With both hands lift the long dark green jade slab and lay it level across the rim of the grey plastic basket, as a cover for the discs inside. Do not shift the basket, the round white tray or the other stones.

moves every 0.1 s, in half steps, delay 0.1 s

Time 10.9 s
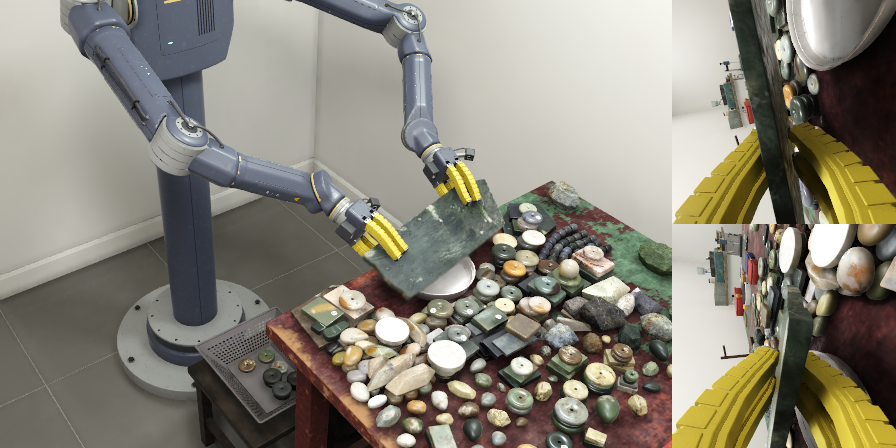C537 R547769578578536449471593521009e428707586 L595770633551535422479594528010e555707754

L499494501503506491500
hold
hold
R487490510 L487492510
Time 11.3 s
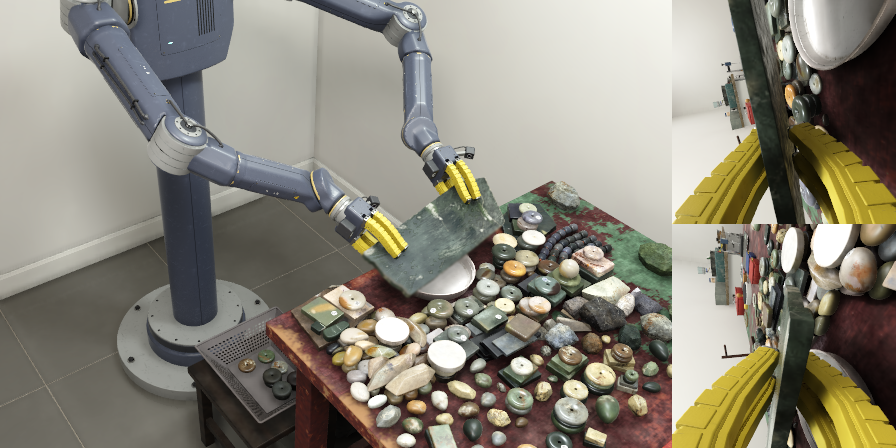C537 R547769578578536449471593521009e428707586 L595770633551534421480594528011e555707755

R476486522497500503500 L476486522
R459482536 L461482534504506496500
R448480545497500503500 L448482542504508496500e503478542
R429482553500500503500e463500475 L431484550504508496500e501480551
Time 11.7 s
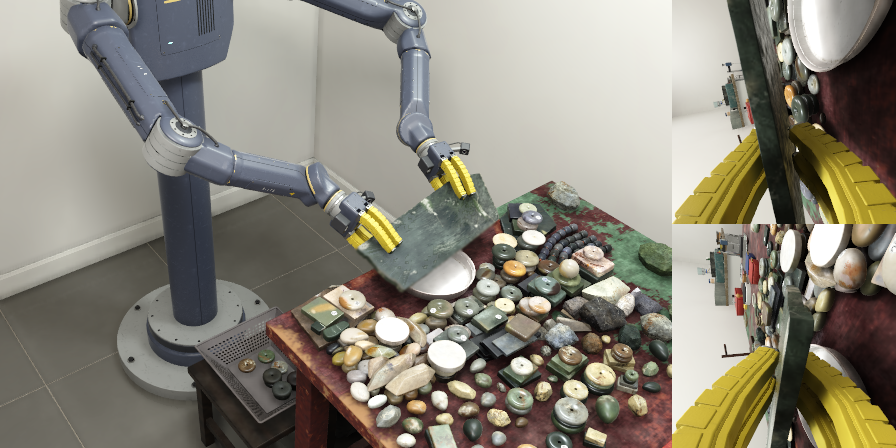C537 R542767583577537448470593521009e424707583 L590768638551535421480594529011e556705761

R416482560500500503500e457504475 L420484556506508497500e498484557
R409486562499500504500 L413488558506510497500e495488557
R406492562500502506500 L412492556506510497500e494490552
R403498559500502506500 L409500553504510499500e491498544
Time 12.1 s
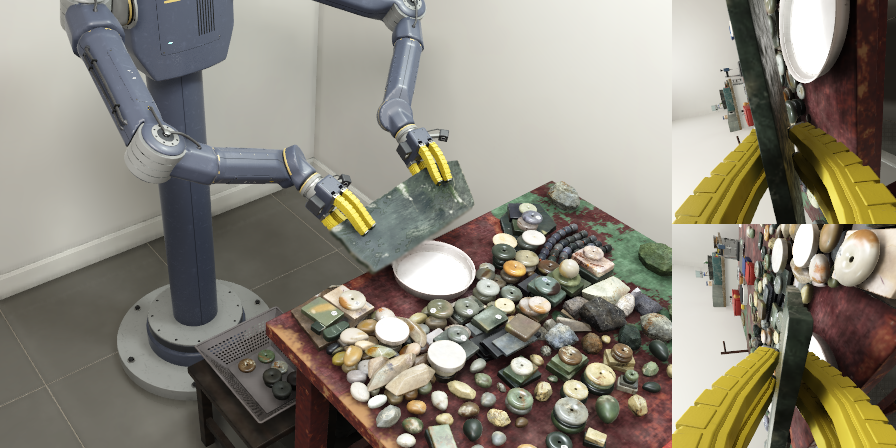C537 R525764595576539447469592523009e414710578 L574766649549537421479593531011e555703773

R402504555500502506500 L407508549506510500500e491504538
R402514549500500506500 L406518545506510500500e489512528
R400522545501500504500 L406526539506510500500e489520520
R399532538501502504500 L406534531506510500500e487528507
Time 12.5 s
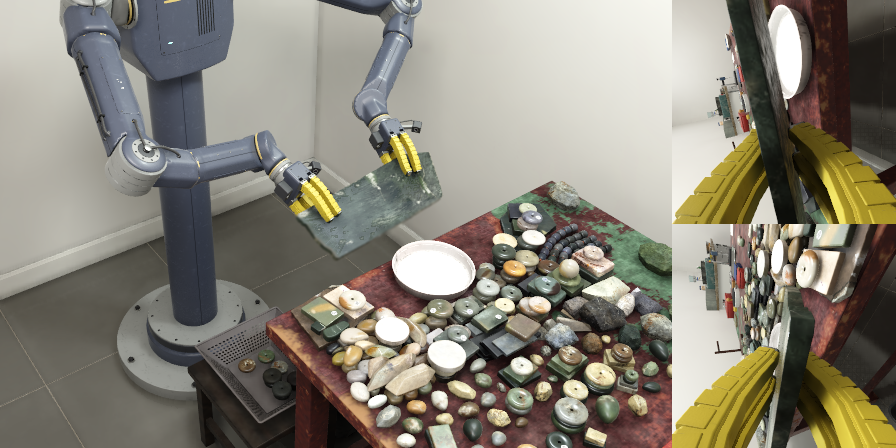C537 R505767606573543447466590526009e403719577 L555768659545541421477591534011e552705779

R399538527502504507500 L407540518506510500500e489536494
R402550505502504507500 L412552495506512500500e490546470
R408556486503504508500 L418560476507512501500e489554451
R412562470503504508500 L422564460507512501500e488558438
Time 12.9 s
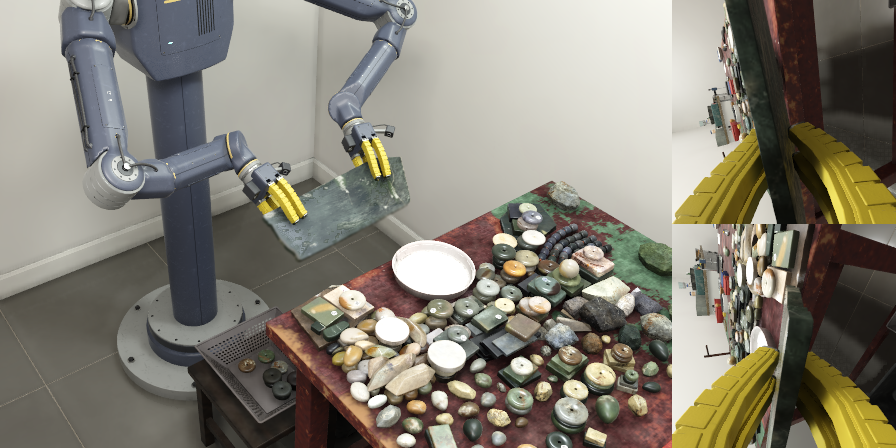C537 R485776610569547445464588530009e390727577 L537778661541545420475589537011e550715774

R418562464503504508500 L424564454507512501500e484560431
R420564459502504507500 L429566450506512500500e479558430
R424564457502502507500 L431568450506510500500e475558428
R426568456502502507500 L433570449506510500500e472556428
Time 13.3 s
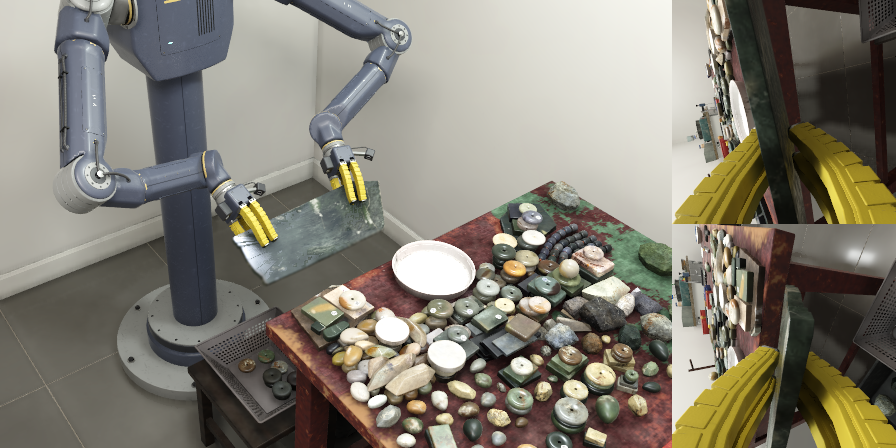C537 R470788603566551444462586534009e379727575 L524791652536549420473587541011e547725764

R427568457502504507500 L434570450506510500500e468554430
R430570457502504507500 L437572450506510500500e464552431
R433572457502502507500 L439576451504510501500e461550434
R437576458502502507500 L441580451504510501500e457548435
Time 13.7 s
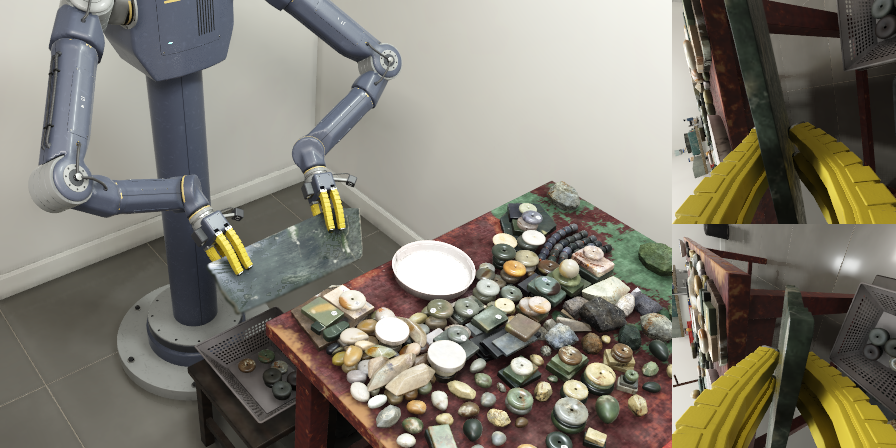C537 R456803594562555444460584537009e368726573 L511806641532552421471585544011e539737749

R440578461502502507500 L444582457504510501500e451548438
R444582465502502507500 L447586460e448546441
R447586468500502506500 L451590464504508499500e444546443
R453590471500502506500 L457594467504508499500e441542446
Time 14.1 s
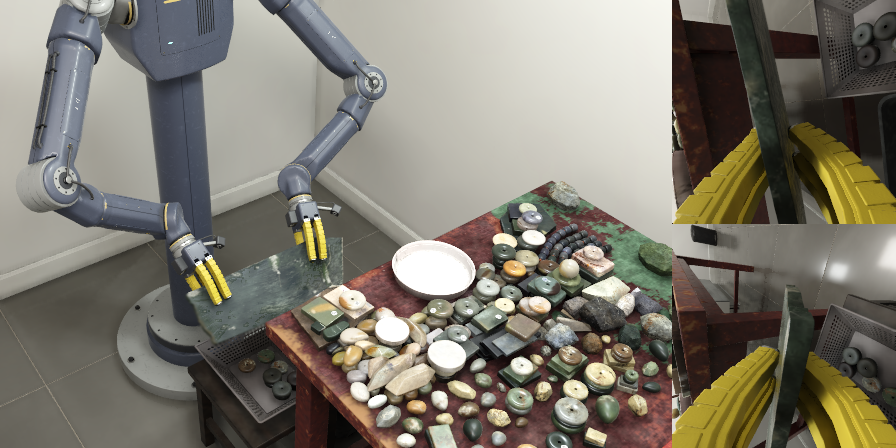C537 R444820586559558444458581540009e362728574 L500824632528555421470583547011e529748737

R457592475500502506500 L461596471504508499500e437542450
R463594478 L466598475504508499500e433542451
R466594481500500503500 L467598479e429540453
R473584485500500503500 L473588482503506497500e430534457
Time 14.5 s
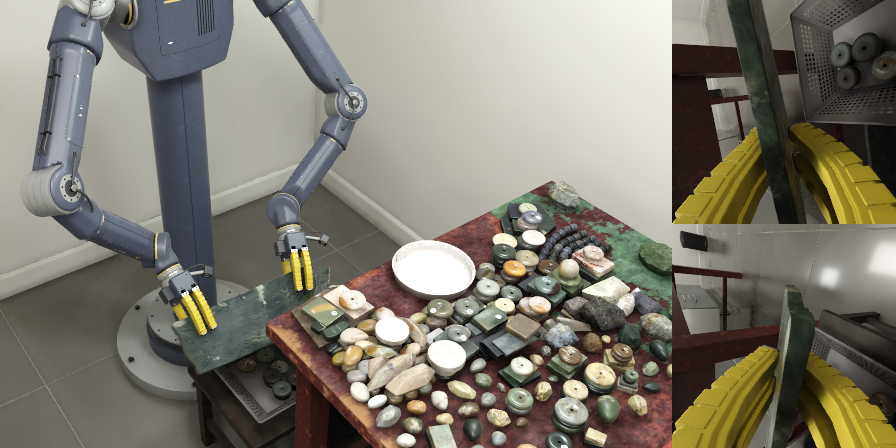C537 R435840580557560444457580542009e362735579 L492845625525557421469582549011e516757727

R479570488499500504500e498544537 L479572488503506497500e436528463
R487550493499500504500e495538531 L487554493e452518472
R490534496e499526524 L490538496e463512478
R497514497 L496518499e480506486
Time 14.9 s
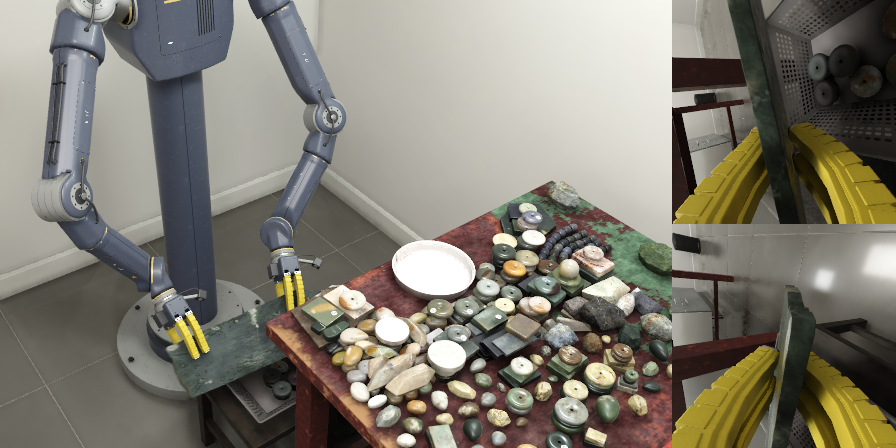C537 R431856577555561444457579543009e363745587 L488861622524557422469581550011e502764720

Le496500493
R500494500
hold
R500496500 L500498500
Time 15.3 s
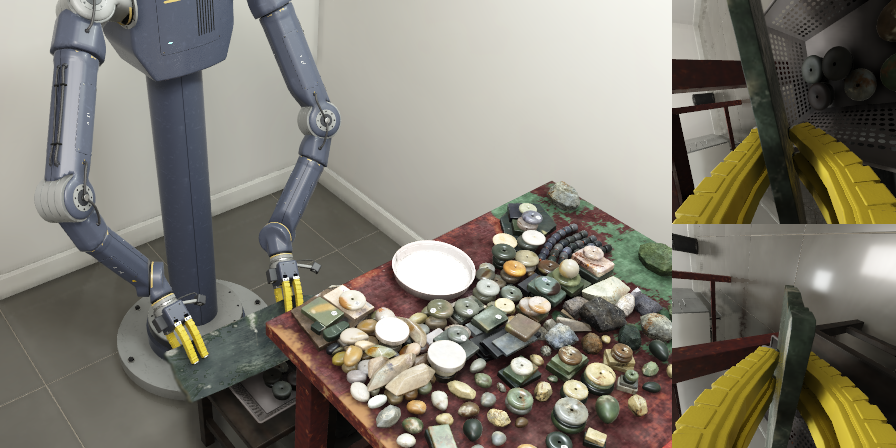C537 R430859576555561444456579543009e364746588 L488864621524558422468581550011e499765718

R501510496500500503500 L501512496501506496500
R504526493 L504528493503506497500
R503536494500498503500 L503538494
R499538499 L499540499
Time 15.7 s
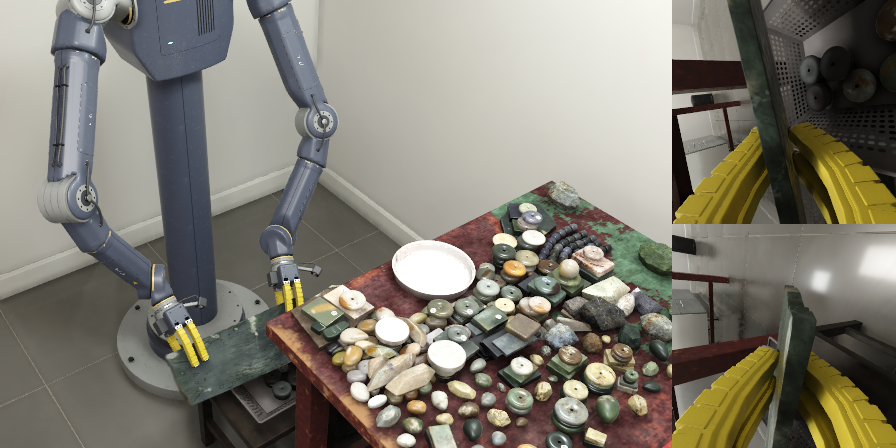C537 R431862575554562444456578544009e365748589 L488867620523558422468580551011e496765716

R499530501 L499534501
R499522501 L497524503
R497516506497500500500 L499514504
R492514509497500497500 L494510506504506496500
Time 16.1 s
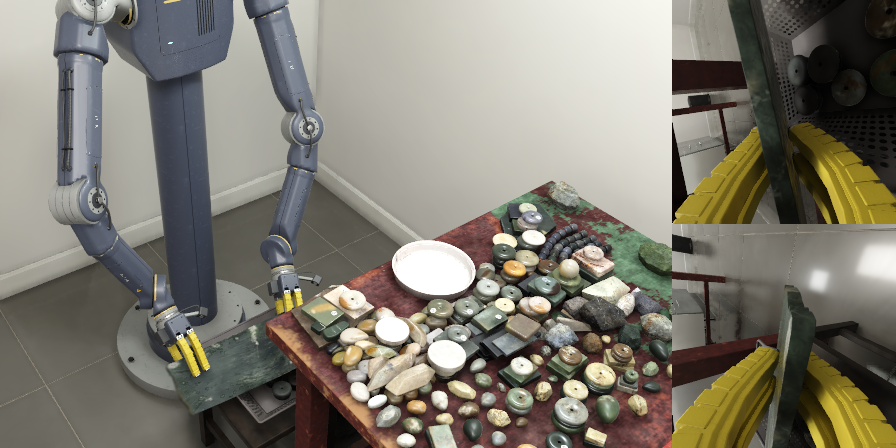C537 R431870575554563444456578544009e369753596 L488875620523559422468580551011e486768712

R492512511496498496500 L496510507
R493514510496498496500 L496512507506504497500
R494514509494498497500 L496514507
R494514509494500497500 L494514506504504496500
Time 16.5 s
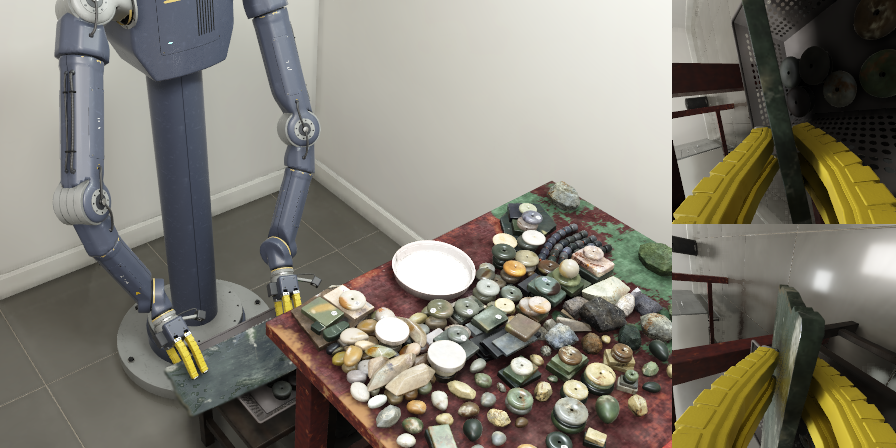C537 R429873576556560443458580543009e369757599 L487877621522560423468579553010e485768711

R496514507496500496500 L496514507504504496500
R496516507496500496500 L496516504503498503540
R497510506 L497514503503498503540
L500508503504498501540
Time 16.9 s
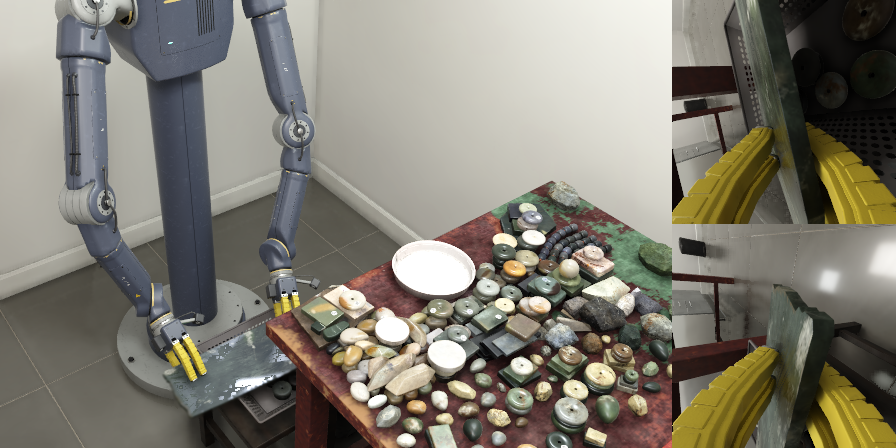C537 R428877577558556441461583541010e369761606 L486879621521560423469579553011e481769710

L501504501504500501540
L501502499503500500533
hold
L500500500
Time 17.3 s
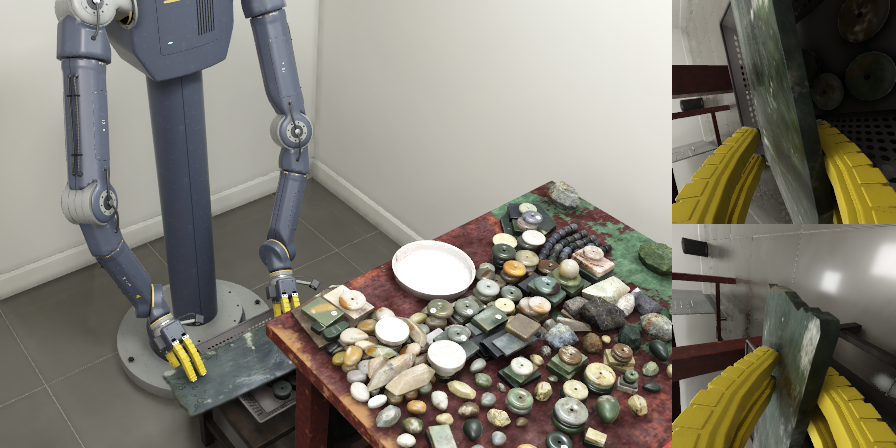C537 R428878578558556440461583540010e370762607 L486880622521561424468578554048e480769710

hold
hold
L493496510
L485490521
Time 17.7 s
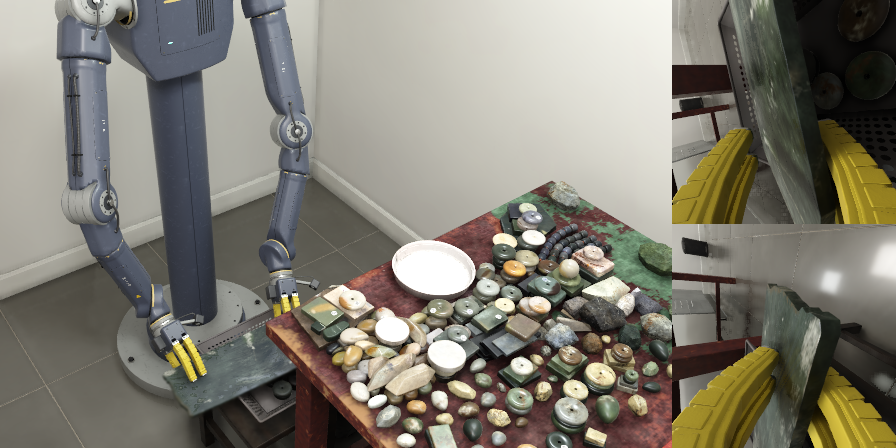C537 R428878578558556440461583540010e370762607 L486880622521562424468578555055e480769710

L478482540e553500546
L472472548
L471460561
L470446568
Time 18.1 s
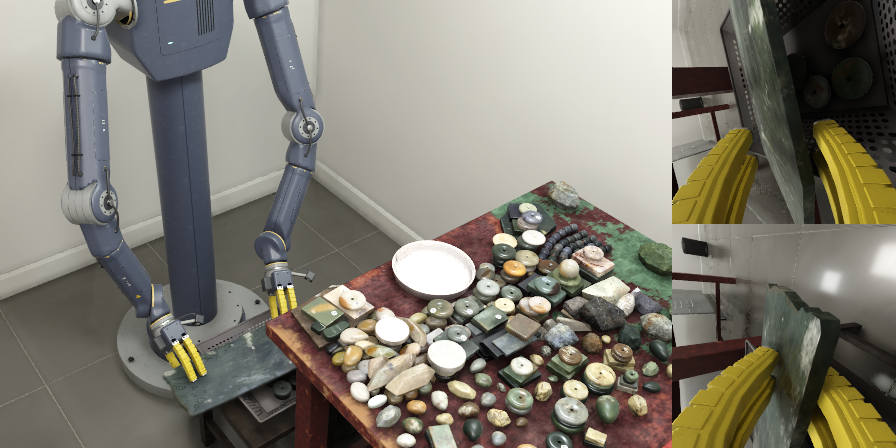C537 R428878578558556441461583540010e370762607 L482877628522562425469578555055e489769718

R499502501501500499500 L478434571e572486581
R497508503500500497500 L484428568e569480575
R496514504499500496500 L495422562e566476573
R497516506497500497500 L501422557e560474567
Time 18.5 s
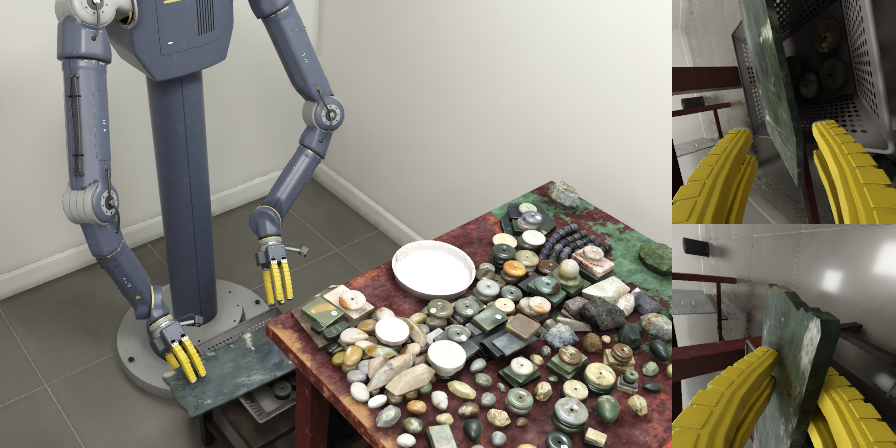C537 R428879578559554440463584539010e371764611 L477862644521562425468577555055e507765738

R497520506499500496500 L508432544e549474553
R497520506500500497500 L509448528e534480536
R497522506501502499500 L507472513
R497520506501502499500
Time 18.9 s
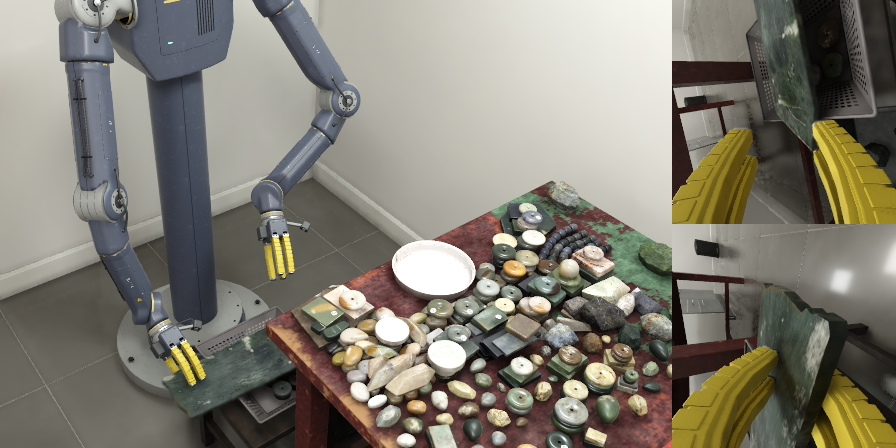C537 R428882578561550439466587536011e373769618 L478850652521562425468577555055e514761745

R497518506
R499516504
hold
hold
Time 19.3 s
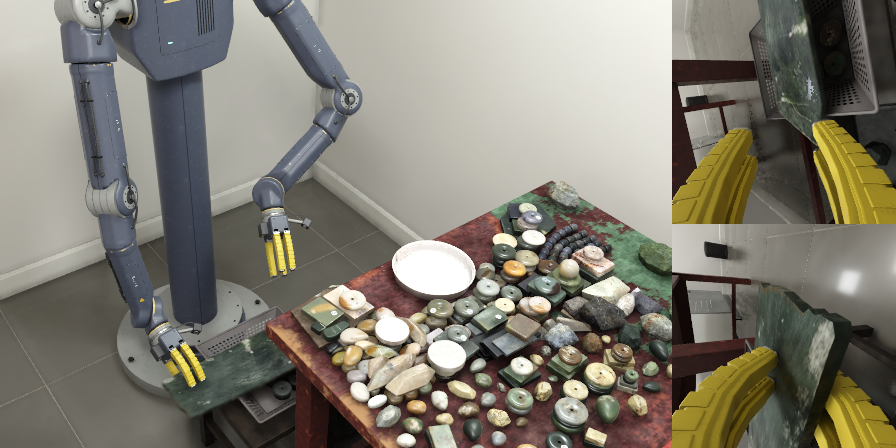C537 R428884578563546437469589534012e376773629 L479849652521562424469578555055e515761746

hold
R500514503507500504540
R499514501507500504540
R499512504509500506540
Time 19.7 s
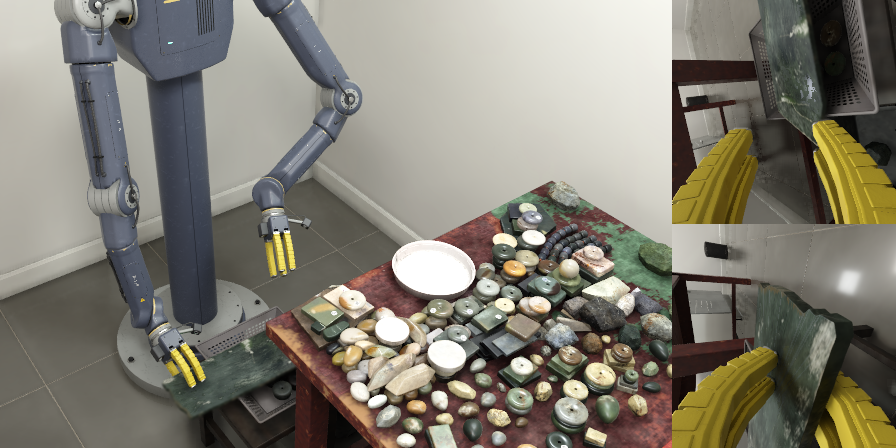C537 R428885578563546437469589534012e377774631 L479849652521562424469578555055e515761746

R499512501509500506540
R500508500507500504540
R500504497504500504540
R499504499504500504529
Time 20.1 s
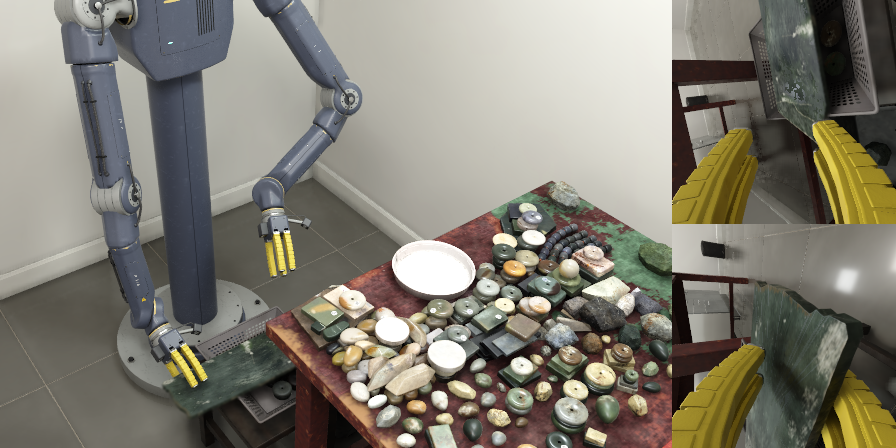C537 R428886579562547438468588535051e377774631 L479849652521562424469578555055e515761746

hold
hold
R500502500
hold
